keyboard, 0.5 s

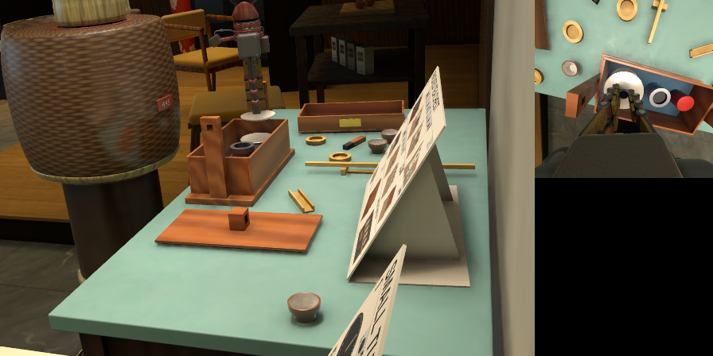R -60 375 1503, 2 100 0, 0 0 -100, 16. Base. Camera 1313, -3 35 93, 100 9 0

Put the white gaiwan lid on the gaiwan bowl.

> a5 f2 w1 x6
